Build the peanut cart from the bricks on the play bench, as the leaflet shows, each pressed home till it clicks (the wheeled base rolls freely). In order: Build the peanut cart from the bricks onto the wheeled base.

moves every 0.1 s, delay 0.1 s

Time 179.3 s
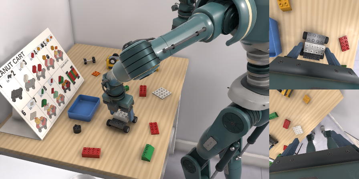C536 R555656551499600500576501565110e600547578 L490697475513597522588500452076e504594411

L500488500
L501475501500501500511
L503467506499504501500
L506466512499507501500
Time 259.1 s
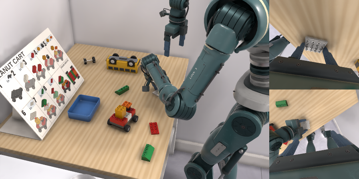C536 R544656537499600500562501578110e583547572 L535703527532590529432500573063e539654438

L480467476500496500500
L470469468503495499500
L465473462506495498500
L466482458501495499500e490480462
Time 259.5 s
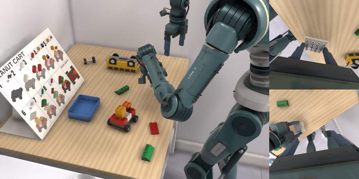C536 R544656537498600499562502578110e583547573 L527690518529591530428500570063e534650431

L466484459499495500500e490479465
L466484460499494500500
L466483459500494500500
L465483459500494500500
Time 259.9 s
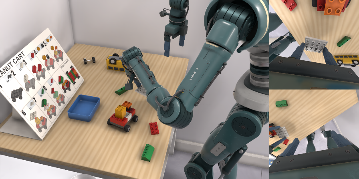C536 R544656537499600500562501578110e583547572 L513683501527590533423500564063e531642415

L465483459500494500500
L465483459499494500500
L466484460499494500500
L467489461500494500500
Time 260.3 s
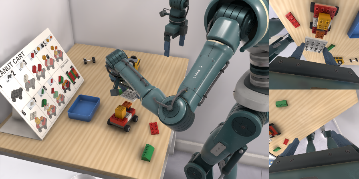C536 R544656537499600500562501578110e583547572 L498675483524590536417500556063e529632403

L469495464500495500500
L479507476
L491518489499499500500
L498521497
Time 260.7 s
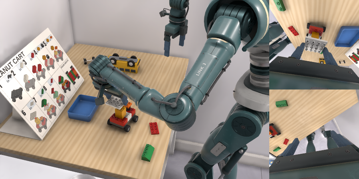C536 R544656537499600500562501578110e583547572 L485673469522590537414500551063e529626398

L500516500
L500508501
hold
L500500500
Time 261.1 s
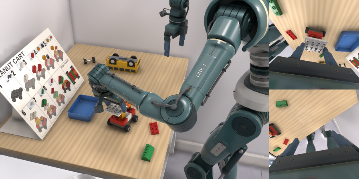C536 R544656537499600500562501578110e583547572 L485680468521591537414500550063e530628399

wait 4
L505501507500499500500
L509502514
L509503515501499500500
L507505511
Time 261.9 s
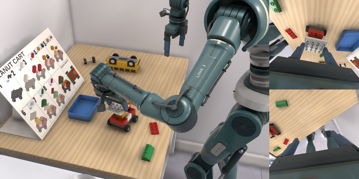C536 R544656537499600500562501578110e583547572 L487680471521591537413500550063e530629400

L505504506
hold
hold
hold
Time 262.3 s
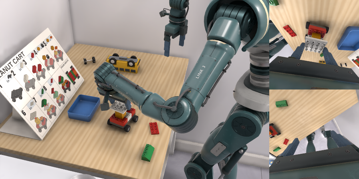C536 R544656537499600500562501578110e583547572 L489682474521590538413500549063e531631401

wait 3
L499501500
L499502500499500500500
hold
L501501500
L501502500
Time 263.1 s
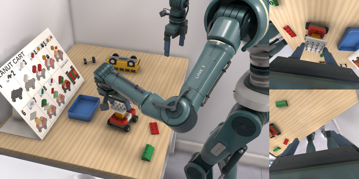C536 R544656537499600500562501578110e583547572 L489682474521591537413500549063e531631401

L500503500
L500504500
L500507500
L500509500
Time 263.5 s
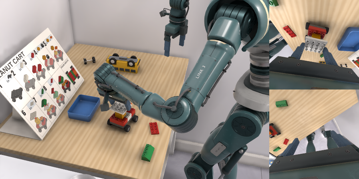C536 R544656537499600500562501578110e583547572 L489683474521590537413500549063e531631401

L500510500499500501500
L500511500
L500512499499500502500
L500512499499500500500
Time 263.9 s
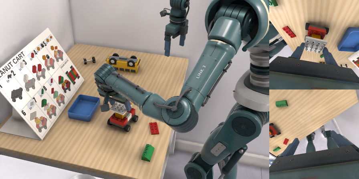C536 R545656537499600500562501578110e583547572 L489683474521591537413500549063e531631402

L500512499500500498500
L500511500
L500511500499500500500
L500511500498500501500
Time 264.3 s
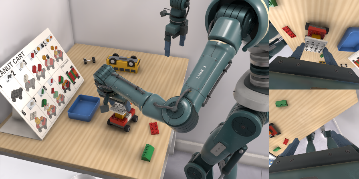C536 R545656537499600500562501578110e583547572 L489684474521590538413500549063e531632402

hold
hold
hold
L500507500
L500504500500500500500
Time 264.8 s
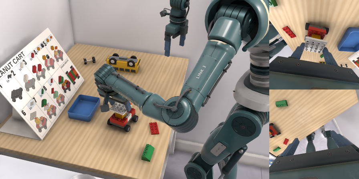C536 R545656537499600500562501578110e583547572 L489684474521591537413500549063e531632402

L500502500
L500501500500500500514
hold
L500500501
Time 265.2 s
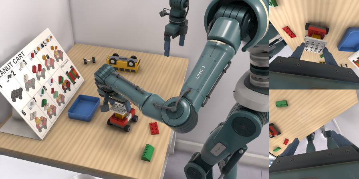C536 R544656537499600500562501578110e583547572 L489684474521591537413500549067e531632401

hold
hold
hold
L500487500500500500511
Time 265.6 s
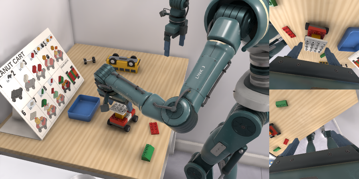C536 R544656537499600500562501578110e583547572 L489684474521591537413500549077e531632401

L501474501500501500500
L501471506499506501500
L501477513498513501500
L501488517497517502500
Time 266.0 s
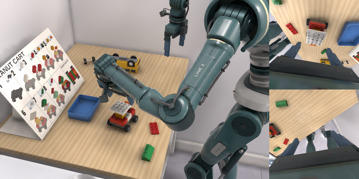C536 R544656537499600500562501578110e583547572 L489674476522591535416499554088e529629401

L501496518497518502500
L502501518497519503500
L502503519497519503500
L501505520497519503500
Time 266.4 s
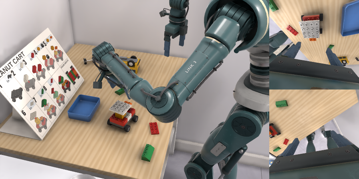C536 R544656537499600500562501578110e583547572 L490672484527593524434500575088e521629410

L501505520497519503500
L501506520498519504500
L500507520498519504500
L500508520498518504500
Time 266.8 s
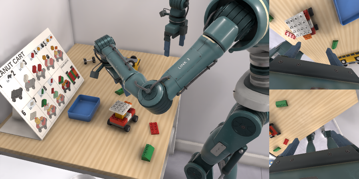C536 R544656537499600500562501578110e583547572 L490675492527595512458500591088e516632421

L500508521499518504500
L500509522499519504500
L500509522499519505500
L499509522500519505500
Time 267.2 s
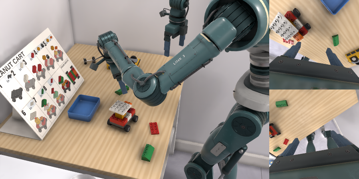C536 R544656537499600500562501578110e583547572 L490678501524597503485501599088e513633432

L499509522501519505500
L499508522501518505500
L499507521500518505500
L499507521501519505500
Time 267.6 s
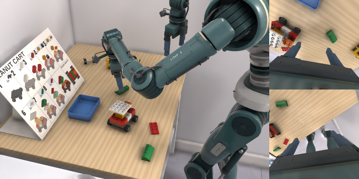C536 R544656537499600500562501578110e583547572 L490682511516599498513500599088e511633442

L499507521501519505500
L499506520501519505500
L498505521502519504500
L498505521503519504500
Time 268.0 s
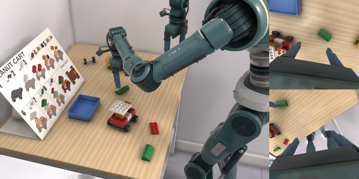C536 R544656537499600500562501578110e583547572 L489685519508600496540501591088e510632450

L498505520503518504500
L499508519503518504500
L498512518503516504500
L499519512502511503500
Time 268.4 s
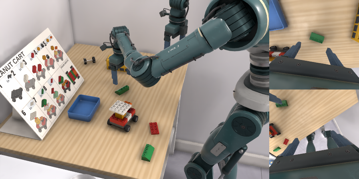C536 R544656537499600500562501578110e583547572 L489688528502600499564500577088e510632456

L499523505501505501500
L501521501500502500500
L500516500
L500508500
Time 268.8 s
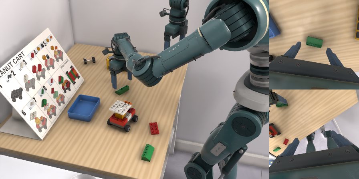C536 R544656537499600500562501578110e583547572 L489696530500600499569500572088e512633459

hold
L500500500
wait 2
L500507501
L500513501501501500500
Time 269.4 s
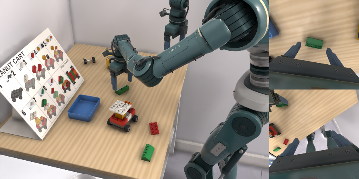C536 R544656537499600500562501578110e583547572 L488698530500600499569500572088e513634460

L500516500
L499515500
L500512500
L500508500
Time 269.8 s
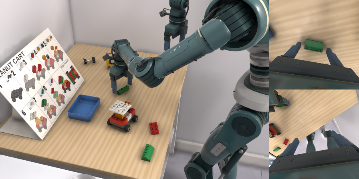C536 R544656537499600500562501578110e583547572 L488704530500600500570500572088e514635461

L500504500
hold
hold
L500500500500500500463
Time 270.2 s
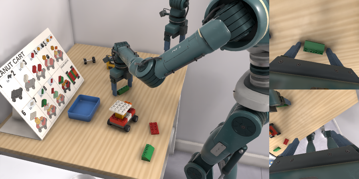C536 R544656537499600500562501578110e583547572 L488706531500600500570500571088e515636462

hold
hold
hold
hold
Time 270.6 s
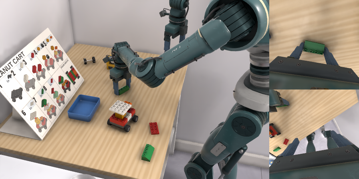C536 R544656537499600500562501578110e583547572 L488706531500600500570500571064e515636462

hold
hold
hold
L500486500
L500473499500499500500
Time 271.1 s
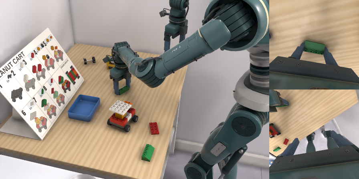C536 R544656537499600500562501578110e583547572 L488706531500600500570500571063e515636462

L499468492500493500500
L500471484500487500500e492494479
L501477479500483500500
L500483478500481500500
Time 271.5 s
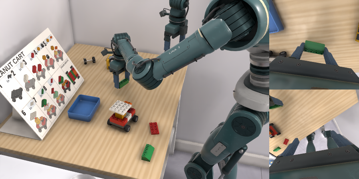C536 R544656537499600500562501578110e583547572 L488693526499600501560500580063e512634456

L500488478500481500500
L500489478500481501500
L499488478500481501500
L499489478500481500500
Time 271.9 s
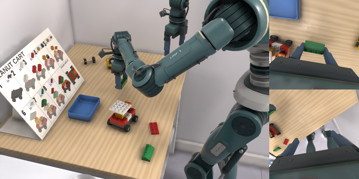C536 R544656537499600500562501578110e583547572 L488687517498600501535500594063e512634445

L498490478500481500500
L498490479500481501500
L498489480500481501500
L497490479499481501500
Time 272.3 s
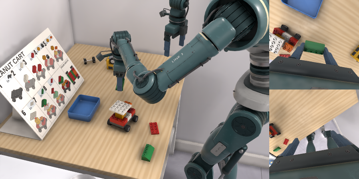C536 R544656537499600500562501578110e583547572 L487682507497600501507500600063e513634437

L497490479499481501500
L497490479500481501500
L497490479500482501500
L497491479499481501500
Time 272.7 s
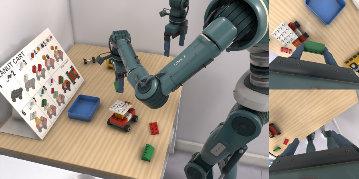C536 R544656537499600500562501578110e583547572 L486678498496600500479500598063e514633430

L498491479499481501500e501495483
L498492479500481501500
L499492478500481501500
L500492478499481501500
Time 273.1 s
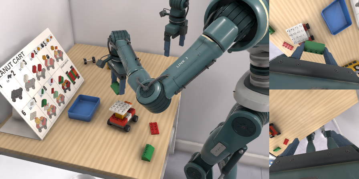C536 R544656537499600500562501578110e583547572 L485674489495600498452500588063e515631422

L501492478499481501500
L501493478499481500500e502489482
L501493477499481500500e500483479
L502495478500482500500e502485480
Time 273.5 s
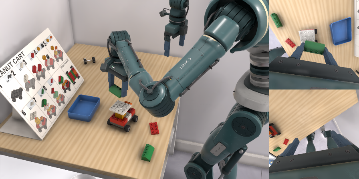C536 R544656537499600500562501578110e583547572 L485671480495600495429500571063e517628415

L503498478500482501500
L503504480499483501500
L502513487499489500500
L500520494500495500500
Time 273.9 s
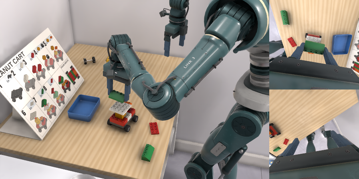C536 R544656537499600500562501578110e583547572 L487671471496600493414500551063e519624407

L500520498500498500500
L500515499
L500508500
hold
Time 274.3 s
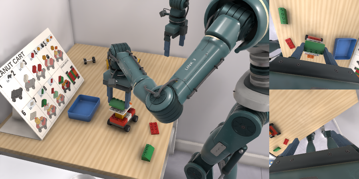C536 R544656537499600500562501578110e583547572 L487679470496600493412500548063e521626406

hold
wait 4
L500503499500501500500
L500506499
L500505499500501500500
